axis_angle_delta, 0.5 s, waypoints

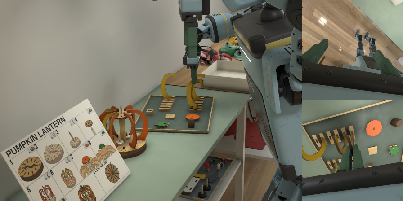R 243 -544 157, -1 0 -100, 20 98 0, 5. L 322 288 531, 0 0 -100, 0 -100 0, 110. Base. Camera 407 1362 812, 1 -93 -36, -100 0 -5

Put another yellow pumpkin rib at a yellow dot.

right position: 16.6 8.1 2.5; rotation: -0.01 0.01 -1.00 33.2; gripper: 0.0
left position: 0.0 0.0 0.0
base: 0.0 0.0 0.0
